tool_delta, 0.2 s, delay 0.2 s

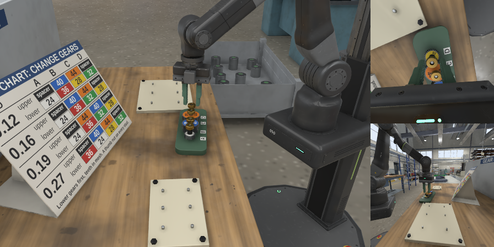R 23 452 916, 0 100 0, 98 0 -22, 29. Camera 529, 0 50 86, 100 0 0

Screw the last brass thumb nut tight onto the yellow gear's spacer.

R500500508500500396500
